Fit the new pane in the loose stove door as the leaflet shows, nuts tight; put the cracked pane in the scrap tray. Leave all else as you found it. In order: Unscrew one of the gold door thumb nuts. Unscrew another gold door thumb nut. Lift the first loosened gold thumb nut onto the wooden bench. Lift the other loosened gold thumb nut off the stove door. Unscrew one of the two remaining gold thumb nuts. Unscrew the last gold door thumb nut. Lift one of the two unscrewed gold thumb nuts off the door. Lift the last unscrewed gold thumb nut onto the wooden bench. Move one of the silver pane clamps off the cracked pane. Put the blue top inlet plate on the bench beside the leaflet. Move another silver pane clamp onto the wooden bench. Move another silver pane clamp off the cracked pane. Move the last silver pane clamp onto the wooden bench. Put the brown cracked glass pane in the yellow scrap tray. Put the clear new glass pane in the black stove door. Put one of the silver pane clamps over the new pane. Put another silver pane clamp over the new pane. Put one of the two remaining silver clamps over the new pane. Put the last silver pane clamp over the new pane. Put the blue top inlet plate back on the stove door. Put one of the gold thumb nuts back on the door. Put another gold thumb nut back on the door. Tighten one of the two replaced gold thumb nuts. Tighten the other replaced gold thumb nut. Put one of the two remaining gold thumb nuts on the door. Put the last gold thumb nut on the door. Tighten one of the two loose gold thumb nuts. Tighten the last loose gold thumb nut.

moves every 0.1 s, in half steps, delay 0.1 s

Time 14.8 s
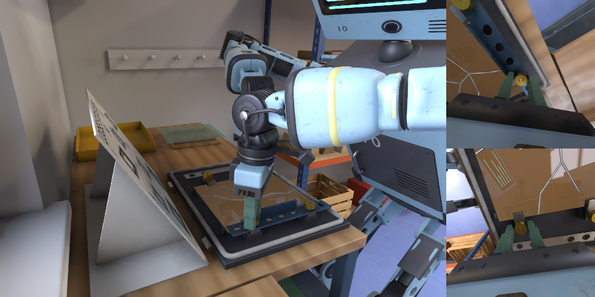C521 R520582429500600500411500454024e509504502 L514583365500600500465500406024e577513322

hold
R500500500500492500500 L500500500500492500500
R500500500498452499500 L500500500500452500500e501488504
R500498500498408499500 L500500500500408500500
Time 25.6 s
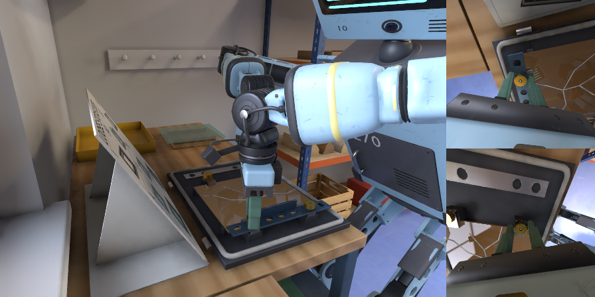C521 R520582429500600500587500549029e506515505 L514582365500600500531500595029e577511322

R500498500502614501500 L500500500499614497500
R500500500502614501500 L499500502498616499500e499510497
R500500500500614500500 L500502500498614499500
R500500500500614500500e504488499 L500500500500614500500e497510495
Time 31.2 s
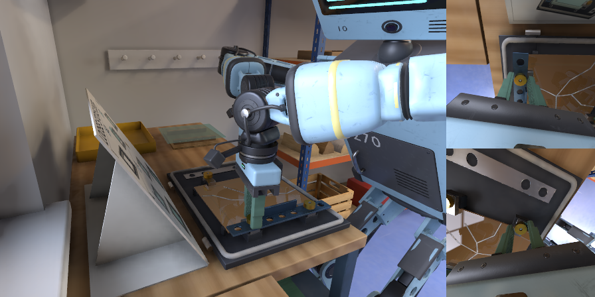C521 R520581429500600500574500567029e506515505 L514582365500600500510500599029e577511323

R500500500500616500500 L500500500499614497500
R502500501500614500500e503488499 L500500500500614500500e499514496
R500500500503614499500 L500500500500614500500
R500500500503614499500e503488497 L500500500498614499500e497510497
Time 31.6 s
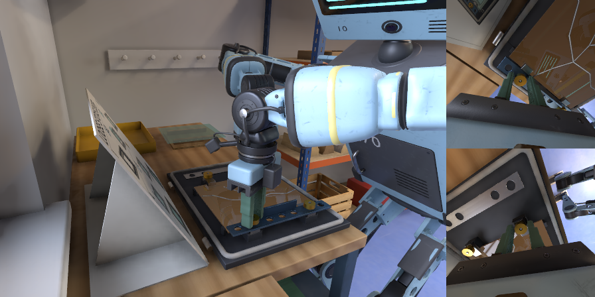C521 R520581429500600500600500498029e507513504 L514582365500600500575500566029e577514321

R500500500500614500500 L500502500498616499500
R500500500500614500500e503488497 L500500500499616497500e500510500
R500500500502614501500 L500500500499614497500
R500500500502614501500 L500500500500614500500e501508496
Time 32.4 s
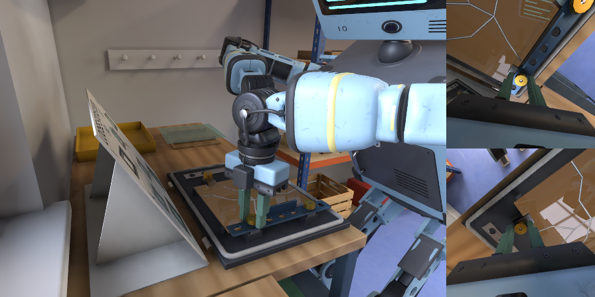C521 R520581429500600499490499401022e508508504 L514582365500600500559500419022e577519320

hold
R500500500500488500500 L500500500500490500500
R500498500500446500500e500500500 L499498502500448500500
R500498500500406500500 L499498502502406501500e501488503
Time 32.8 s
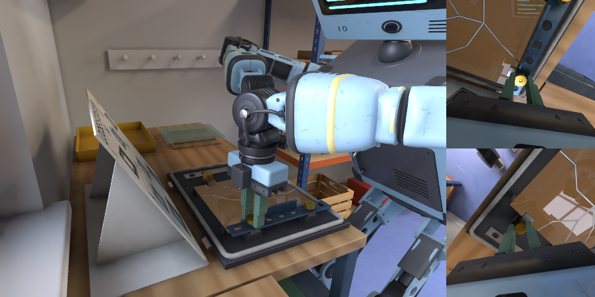C521 R520581429500600499496499400022e508508504 L514582365500600500564500423022e577518320

R500498500500390500500 L499498502501388503500
R500498500498386499500e497512503 L499498502501386503500e501486503
R500498500498386499500 L500498500501386503500
R500496500498386499500 L498496499501386503500e501482504
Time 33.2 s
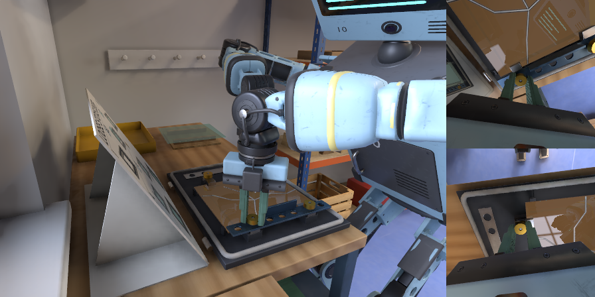C521 R520581429500600500578500437022e507511504 L514582365501600500600499505022e577516321

R500496500498386499500 L498496499501386503500
R500496500498384499500e498508506 L499496502501384503500
R500496500498386499500 L500496500501384503500
R500496500496386499500e500508506 L500496500499386502500e503480505
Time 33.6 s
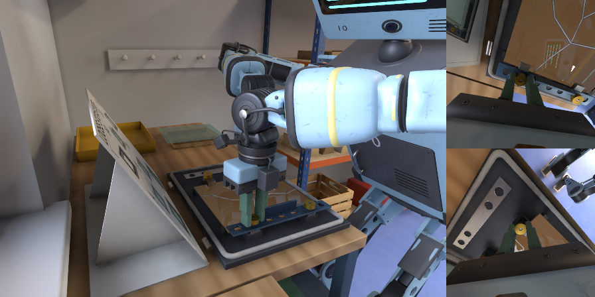C521 R520581429500600501600500507022e507513504 L514582365501600500569499572022e577513322

R500496500496386499500 L500494500499386502500
R500494500498386499500 L500494500499386502500e503482505
R500494500498386499500 L500494500499386502500e502480507
R500494500498384499500 L500494500499386502500
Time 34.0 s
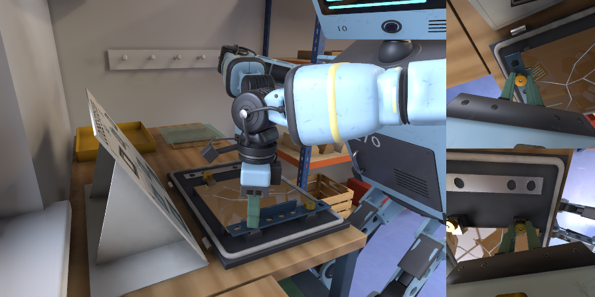C521 R520581429500600500560500580022e506516505 L514582365501600500491500600022e577510323

R498494499498384499500e499504502 L498494499499386502500e501476511
R498494499498386499500 L498492499499384504500
R498492499497386501500 L498492499499384504500e503474511
R498492499497386501500 L500492500501386503500e503474511
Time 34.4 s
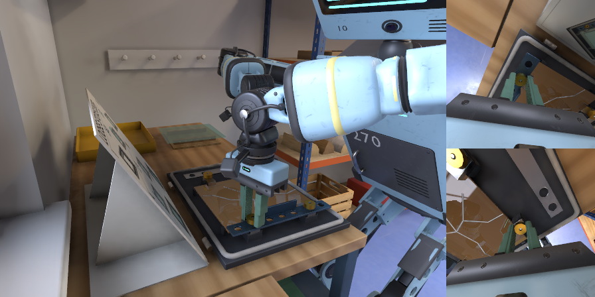C521 R520581429500600500479500598022e506518505 L514582365501600500419501558022e577505326

R498492499497386501500 L500492500501386503500e500474515
R498492499497386501500 L498492499499386502500e502474515
R498492499498386499500 L498490499499386502500e504474514
R500494500498396499500 L500492500499396502500e504474514
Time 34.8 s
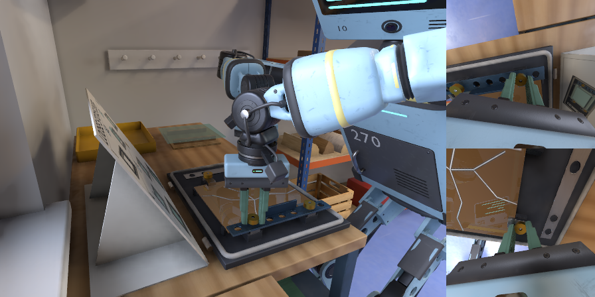C521 R520580429500600500413500548022e506519505 L514581365501600500403501477022e577500329

R500500500500436500500 L500500500499436502500
hold
R500502500
hold
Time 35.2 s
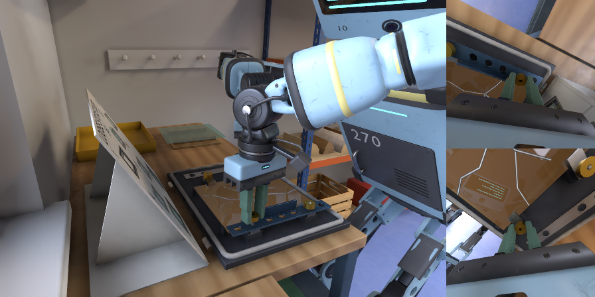C521 R520580429500600500401500512022e506520505 L514581365500600499419500442022e578498330

hold
R500498500500504500500 L500498500500504500500
R500486500500520500500 L504480501500526500500
R499474502500540500500 L510462501500552500500
R496474507500558500500e507480511 L534470500501580498500e524508463
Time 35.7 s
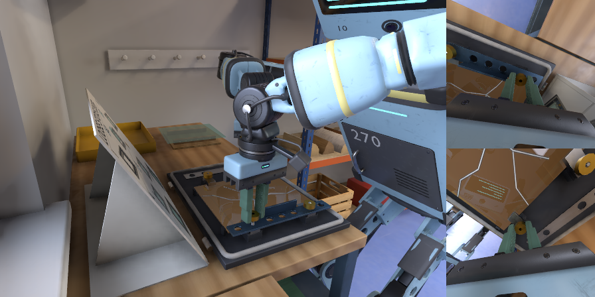C521 R520578429500600500402500522022e506519506 L514578365500600499412499453022e579497328

R494482513500572500500e508480515 L554488500501600498500e531520449
R493488517502580501500e508488521 L565500499499610497500e534516450
R493494523502584501500e507492523 L566500502499612497500e536506459
R490500524500588500500e509496526 L568502502499610497500e535508461
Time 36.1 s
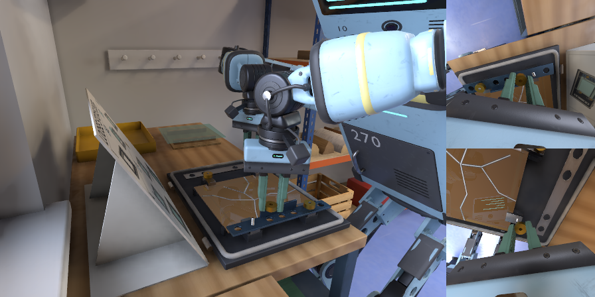C521 R518575432500600500428500570022e508515510 L526575365500600500404500526022e586500318

R490504524500588500500e509498526 L568500502501610498500e537510461
R492508520501588498500e508500521 L566500502501612498500e537512463
R493512517503588499500e505502516 L565502501499612497500e533514466
R495518511502588501500e503502509 L560508502499610497500e528518471
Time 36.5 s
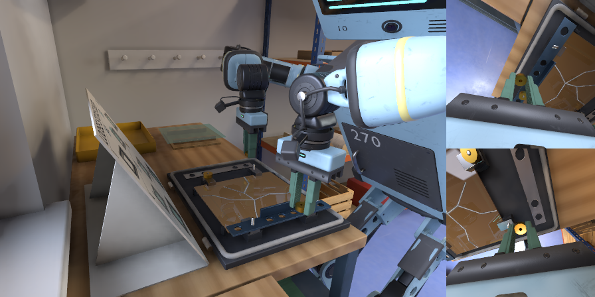C521 R516576437501600500487500599022e509515515 L540575365500600500455500589022e594503310

R498524508502588501500e502504507 L552516501499610497500e520524475
R499526504500588500500e501506504 L538530499499610497500e510528482
R499528502500588500500e499508502 L525544499500612500500e505532485
R499528502500584500500e498508499 L513556500500612500500e497538489
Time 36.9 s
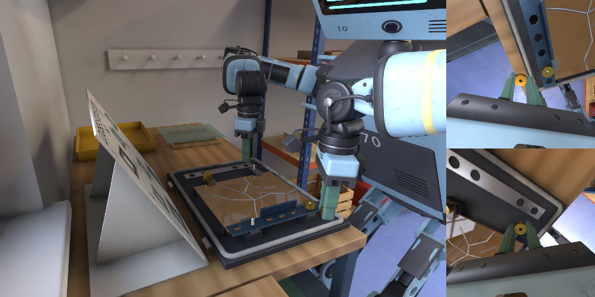C521 R516581439500600500550500586022e509517515 L550580365500600500535500594022e597509305

R500528500500576500500e497508497 L503560499498606499500e489540495
R500528500500562500500 L500554500498582499500e485536500
R500526500500546500500 L500544500500554500500e492522500
R502516501500526500500 L500524500500526500500e496514499
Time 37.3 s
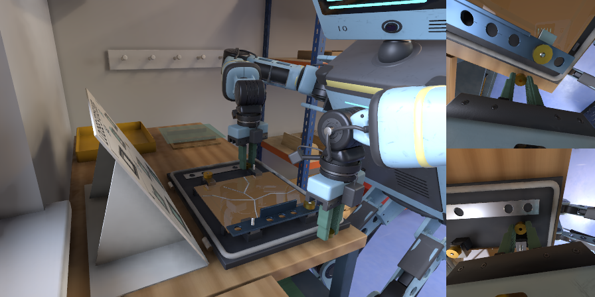C521 R516588439500600499588500547022e509519515 L551593365500600500589500546022e595516305

L500506500500508500500e497504501
hold
hold
R500502500500500500510 L500504500500500500510
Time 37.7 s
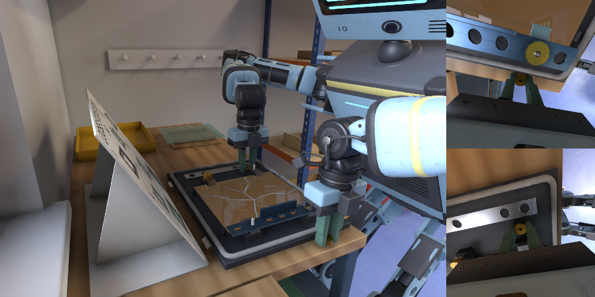C521 R516589439500600499590500543022e509519515 L551593365500600500590500543022e595516305

R500502500500500500508 L500504500500500500508
hold
hold
R500496500500504500500 L500496500500500500500
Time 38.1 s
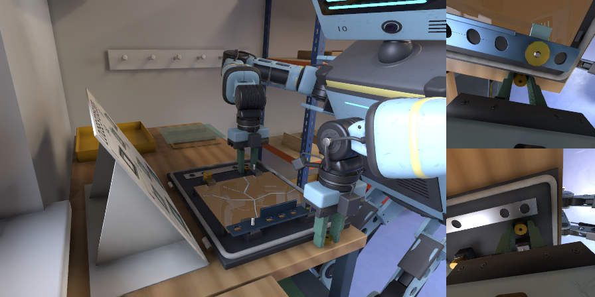C521 R516589439500600499590500543030e508519515 L551594365500600500590500543030e595516305

R498478499500520500500 L500482500500514500500
R498458499502542501500 L500468500500530500500
R500448500503572499500 L500464500500554500500
R498448499503596499500e508468502 L500464500498574499500
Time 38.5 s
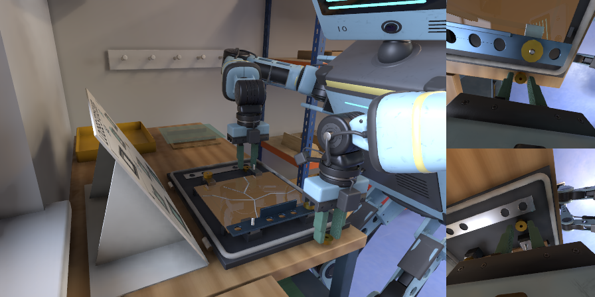C521 R516583439500600500598500522030e509516515 L551589365500600500596500528030e596515304

R490456493500608500500e508466496 L500464500498584499500
R484468485502610501500e502474488 L499466502501590498500
R474482477502608501500e497482476 L499468502501590498500
R466492468502608501500e495480469 L499470504498590499500
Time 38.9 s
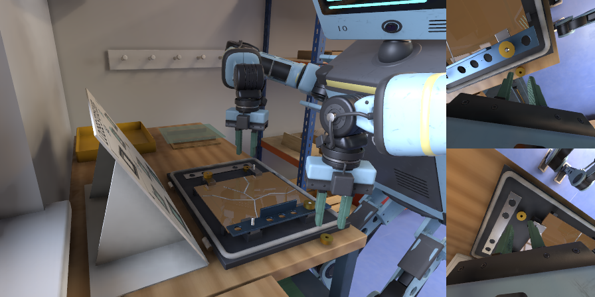C521 R513574437500600500584500445030e510510513 L551582365500600500594500465030e597512304

R461498465500608500500e494484465 L496472507500592500500
R461500465500608500500e493488460 L494476513500592500500
R461500465502608501500e494488465 L492482519500590500500
R461498465502608501500e495486461 L491488522498590499500
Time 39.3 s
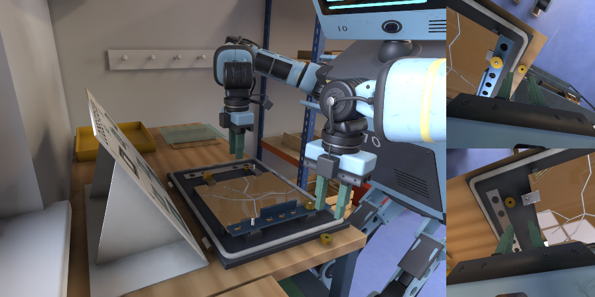C521 R505574429500600500518500402030e509507505 L550576367500600500550500414030e596512305

R461498465500610500500e496488459 L490492526498590499500
R459500464500610500500e498488460 L486494531500590500500
R459500464502608501500 L486496531501590498500
R459498464502608501500 L486496531498590499500e470506522
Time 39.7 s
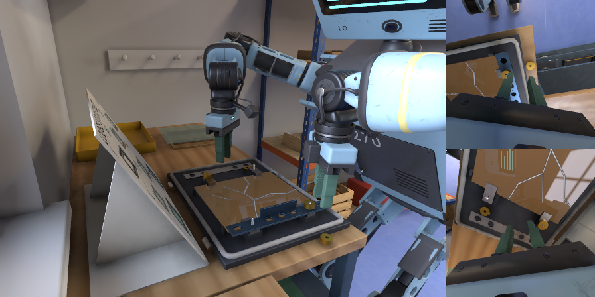C521 R496573421500600500440500420030e508504495 L548574373500600500485500401030e590513309

R461498465500606500500 L488498532500590500500e472504523
R465500470500596500500 L489498530500584500500e475508520
R479500481500558500500 L493498517500552500500e486506510
R492500493502520501500 Le497500503
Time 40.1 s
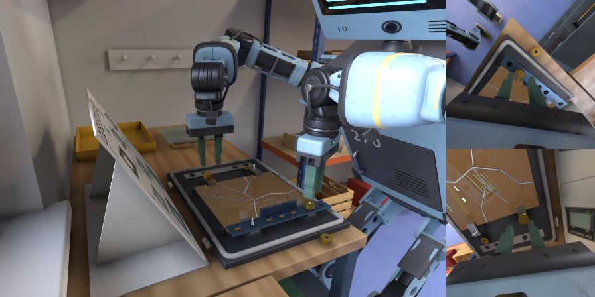C521 R488573414501600499402500480030e508503488 L545574380500600500430500429030e585514313

R500500500
L500500500
L499500502500500500500
hold
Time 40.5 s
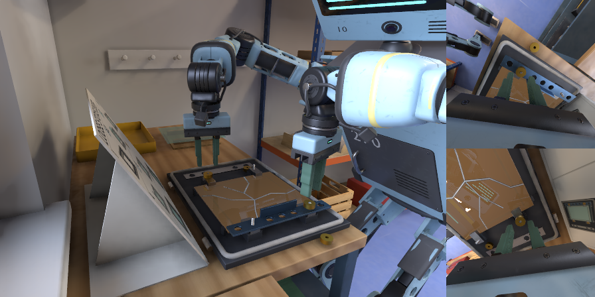C521 R488573414500600500401500483030e508503487 L545574380500600500428500431030e585514313

L500500500
hold
hold
R502522501497506501500 L501522496500502500500
R502542501497512501500 L502542494500506500500
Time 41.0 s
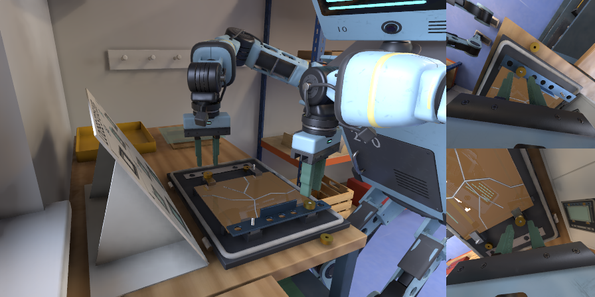C521 R488574414500600499401500485030e508503488 L545575380500600500428500431030e585515313

R502544501 L503544497
R500532500 L500532500
R500518500 L500518500
hold
